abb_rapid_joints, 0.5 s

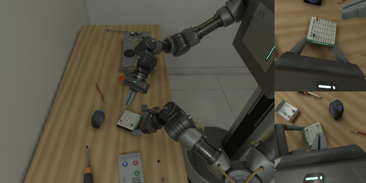R joints 48 3 -36 76 -64 -46 -123, 634 55 905, 41 54 -74, 80 -60 0, 4. L joints 38 30 -51 104 -48 -53 -98, 584 126 842, 61 -29 -74, -43 -90 0, 89. Torso joints 760. Camera 601 617 1577, -1 -69 -73, -100 2 0
T_ROB_R: MoveAbsJ [47.6,2.6,-36.5,76.4,-64.0,-46.0,-123.3], vmax, fine, tool0;
T_ROB_R: g_MoveTo 3.7;
T_ROB_L: MoveAbsJ [37.5,29.8,-50.6,103.8,-47.6,-53.3,-97.6], vmax, fine, tool0;
T_ROB_L: g_MoveTo 89.2;
Set_torso [760.5];

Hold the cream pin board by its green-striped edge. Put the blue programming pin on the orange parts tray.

T_ROB_R: MoveAbsJ [51.2,10.8,-36.1,80.9,-78.4,-48.0,-100.5], vmax, fine, tool0;
T_ROB_R: g_MoveTo 0.0;
T_ROB_L: MoveAbsJ [37.6,29.8,-50.5,103.7,-47.8,-53.2,-97.5], vmax, fine, tool0;
T_ROB_L: g_MoveTo 79.3;
Set_torso [759.3];
